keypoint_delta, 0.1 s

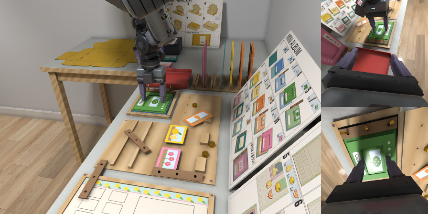R -50 435 792, 1 100 0, 97 -1 -24, 62. L -60 357 1003, 23 55 -80, -91 40 2, 94. Base. Camera 463, -3 52 86, 100 5 0

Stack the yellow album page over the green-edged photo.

R501479499539500492462500511 L500500500 B500500500
